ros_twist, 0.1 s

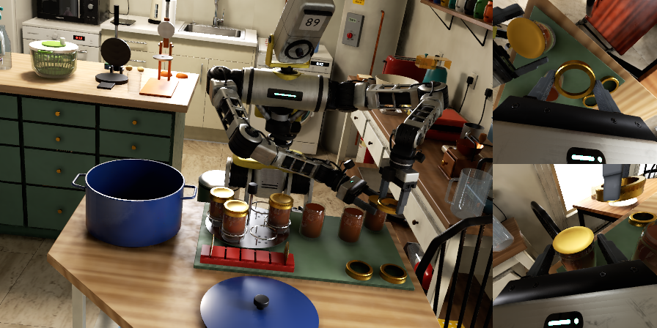R 362 315 89, 54 81 -22, 83 -56 0, 82. L 471 316 154, 0 0 -100, 92 40 0, 72. Base. Camera 1859 -167 817, -92 4 -39, -1 99 12

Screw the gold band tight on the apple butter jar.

right_twist: {linear: {x: 0.000, y: 0.000, z: -0.078}, angular: {x: 0.00, y: 0.00, z: 0.00}}
right_gripper: {position: 0.082}
left_twist: {linear: {x: -0.213, y: -0.001, z: 0.004}, angular: {x: 0.00, y: 0.00, z: 0.00}}
left_gripper: {position: 0.064}
cmd_vel: {linear: {x: 0.000, y: 0.000}, angular: {z: 0.00}}
